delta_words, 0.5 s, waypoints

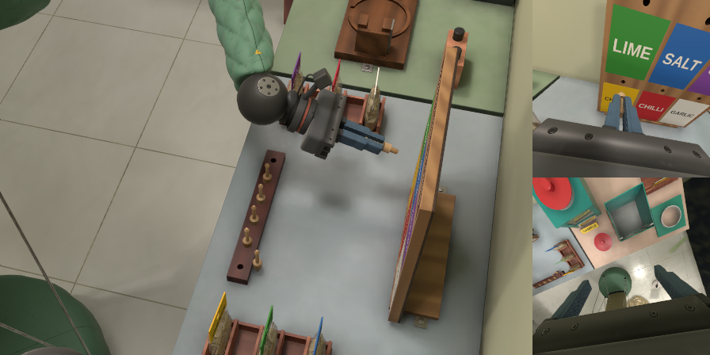R -148 723 173, 0 100 0, -43 0 -90, 110. L 181 1050 820, 93 28 -24, -25 0 -97, 7. Base. Camera 1950, 0 81 58, 100 1 0

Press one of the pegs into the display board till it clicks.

R right 0 tipaway 0 L right 28 down 11 near 9 tipnear 4 tipright 16 close 7 B500500500
